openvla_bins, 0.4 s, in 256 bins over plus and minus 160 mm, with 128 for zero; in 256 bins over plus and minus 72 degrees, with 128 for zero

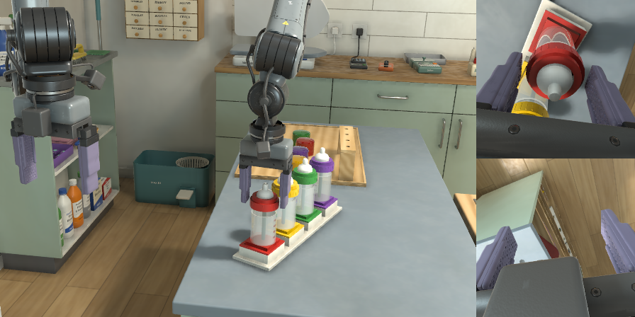R -262 29 842, -2 94 35, -95 -13 29, 94. L 53 78 1150, -2 94 34, -95 -12 28, 69. Base. Camera 605, 2 -94 -35

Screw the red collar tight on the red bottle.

128 128 128 128 128 128 255 128 128 128 130 53 101 187 128 128 128
